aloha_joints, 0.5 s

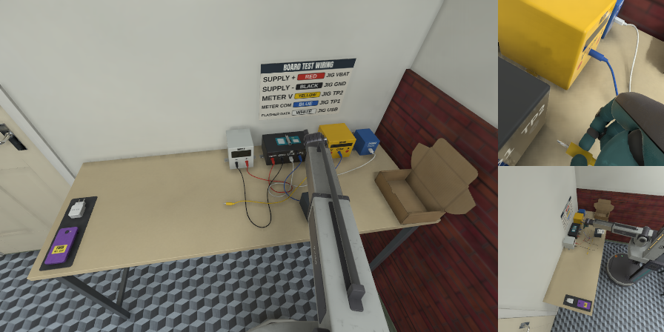R joints 7 80 234 -19 -62 86, 827 -132 38, 23 30 -93, 17 -95 -26, 0, tips 19 37 104, 19 58 104, 7 33 70, -8 28 64, -17 31 56. Torso joints 688. Base. Head 0 46. Camera 35 171 849, 69 0 -72, 0 -100 0
[0.126, 1.403, 0.234, -0.340, -1.083, 1.503, 0.00, 0.019, 0.037, 0.104, 0.019, 0.058, 0.104, 0.007, 0.033, 0.070, -0.008, 0.028, 0.064, -0.017, 0.031, 0.056, 0.688, 0.000, 0.000, 0.000, 0.000, 0.804]

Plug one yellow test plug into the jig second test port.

[0.123, 1.405, 0.242, -0.341, -1.083, 1.507, 0.00, 0.020, 0.048, 0.097, 0.021, 0.047, 0.099, 0.007, 0.033, 0.070, -0.008, 0.029, 0.063, -0.017, 0.031, 0.057, 0.688, 0.000, 0.000, 0.000, -0.002, 0.804]
